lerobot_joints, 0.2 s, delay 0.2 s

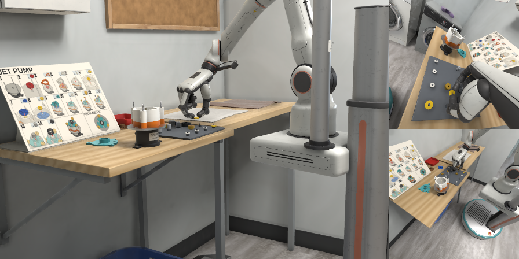R joints 3 11 120 32 64 -131, 505 115 895, 1 2 -100, 19 98 2, 4, tips 24 48 155, 26 82 157, 9 64 92, -15 60 81, -31 59 74. Torso joints 462. Base. Camera -777 1357 1174, 71 -68 -18, -70 -72 -2
{"j1.pos": 3.4, "j2.pos": 10.6, "j3.pos": 120.4, "j4.pos": 31.7, "j5.pos": 63.9, "j6.pos": -131.1, "grip.pos": 3, "thumb_x.pos": 24.4, "thumb_y.pos": 47.7, "thumb_z.pos": 155.1, "index_x.pos": 25.6, "index_y.pos": 82.1, "index_z.pos": 157.2, "middle_x.pos": 9.3, "middle_y.pos": 63.7, "middle_z.pos": 91.7, "ring_x.pos": -14.6, "ring_y.pos": 59.6, "ring_z.pos": 81.5, "little_x.pos": -30.8, "little_y.pos": 58.8, "little_z.pos": 74.1, "t1.pos": 462.0, "forward.pos": 0.0, "left.pos": 0.0, "turn_left.pos": 0.0}

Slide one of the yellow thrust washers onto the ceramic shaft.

{"j1.pos": -8.0, "j2.pos": 7.8, "j3.pos": 117.7, "j4.pos": 29.0, "j5.pos": 66.3, "j6.pos": -124.7, "grip.pos": 0, "thumb_x.pos": 25.2, "thumb_y.pos": 52.7, "thumb_z.pos": 153.0, "index_x.pos": 26.5, "index_y.pos": 77.3, "index_z.pos": 155.0, "middle_x.pos": 9.3, "middle_y.pos": 63.8, "middle_z.pos": 91.8, "ring_x.pos": -14.9, "ring_y.pos": 60.0, "ring_z.pos": 81.1, "little_x.pos": -30.3, "little_y.pos": 58.7, "little_z.pos": 74.1, "t1.pos": 461.9, "forward.pos": 0.0, "left.pos": 0.0, "turn_left.pos": 0.0}
